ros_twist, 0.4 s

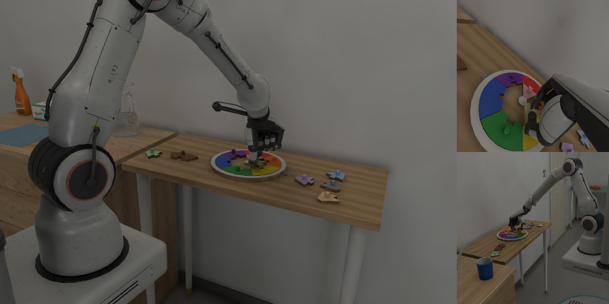R 677 -57 32, 2 0 -100, 98 20 2, 0, tips 25 51 154, 26 79 157, 9 64 89, -14 60 80, -31 59 72. Base. Camera -297 -545 469, 80 49 -35, 53 -85 2

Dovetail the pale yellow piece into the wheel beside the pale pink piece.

twist: {linear: {x: 0.006, y: -0.004, z: -0.009}, angular: {x: -0.01, y: -0.02, z: -0.03}}
gripper: {position: 0.000}
thumb: {thumb_x: 0.000, thumb_y: 0.000, thumb_z: 0.000}
index: {index_x: 0.000, index_y: 0.000, index_z: 0.000}
middle: {middle_x: 0.000, middle_y: 0.000, middle_z: 0.000}
ring: {ring_x: 0.000, ring_y: 0.000, ring_z: 0.000}
little: {little_x: 0.000, little_y: 0.000, little_z: 0.000}
cmd_vel: {linear: {x: 0.000, y: 0.000}, angular: {z: 0.000}}
